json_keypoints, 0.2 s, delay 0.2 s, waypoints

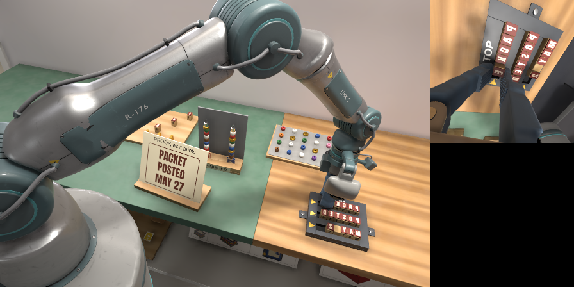R 277 -600 42, -15 6 -99, -95 28 16, 19. Base. Camera -249 -298 686, 76 0 -65, 2 -100 2
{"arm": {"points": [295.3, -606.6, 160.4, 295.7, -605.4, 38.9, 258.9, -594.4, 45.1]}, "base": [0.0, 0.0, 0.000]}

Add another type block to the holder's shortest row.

{"arm": {"points": [295.7, -606.1, 155.9, 294.2, -604.6, 34.7, 261.0, -594.6, 40.3]}, "base": [0.4, -0.6, 0.000]}
